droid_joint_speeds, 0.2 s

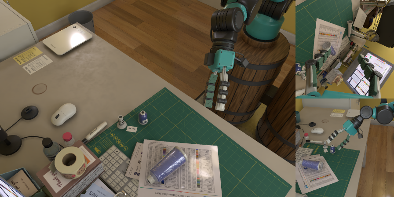R joints -95 21 120 29 47 40, 58 726 243, -41 65 -65, -51 43 75, 90. Camera -102 1187 834, 43 -45 -78, -73 -69 0

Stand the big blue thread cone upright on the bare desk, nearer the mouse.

[-0.14, 0.25, 0.08, -0.79, -0.27, -0.28, 0.22]
